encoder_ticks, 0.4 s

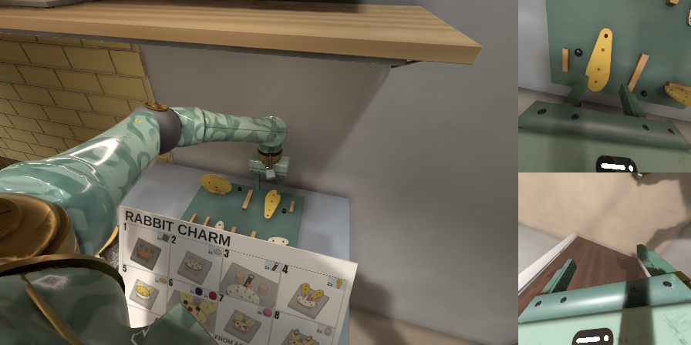R joints 22 17 79 97 97 157 57, 169 -628 54, 0 0 -100, 50 86 0, 110. L joints 81 45 -98 64 112 -83 69, 547 377 65, -1 0 -100, -44 90 0, 56. Torso joints 380. Base. Head 40 41. Camera 117 54 604, 57 48 -66, 64 -77 0
2296,2238,2944,3152,3157,3832,2696,110,2965,2561,937,2776,3328,1108,2839,56,380,0,0,2048,2504,2518

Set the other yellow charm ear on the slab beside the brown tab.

2296,2238,2945,3151,3157,3832,2696,110,2951,2517,944,2717,3326,1117,2820,56,380,0,0,2048,2502,2518
